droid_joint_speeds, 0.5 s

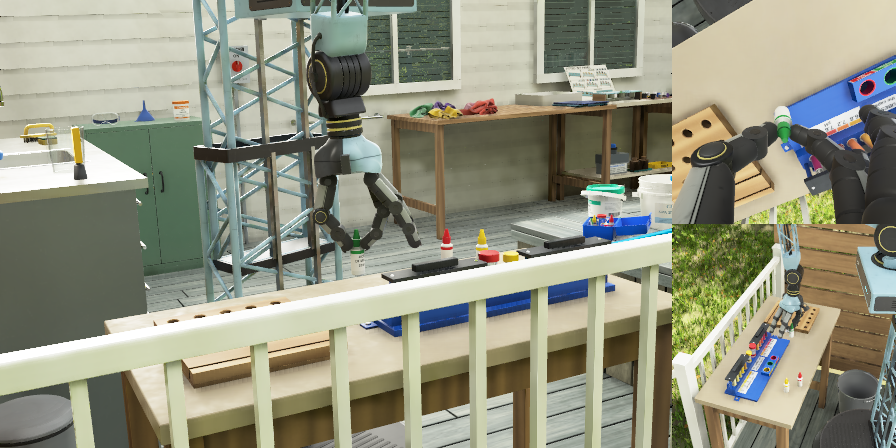R joints 33 66 -1 124 -24 -12 -52, 431 -234 123, 4 5 -100, 73 68 6, 10, tips 0 -18 175, 30 95 176, 0 15 177, -30 98 175. Torso joints 879. Camera 1372 -1140 432, -72 66 -21, 68 73 -5

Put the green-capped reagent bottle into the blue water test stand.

[-0.53, -0.01, 0.07, -0.05, 0.18, 0.06, 0.11, 1.00, 0.000, 0.000, 0.000, 0.000, 0.000, 0.000, 0.000, 0.000, 0.000, 0.000, -0.004, 0.001, 0.000]
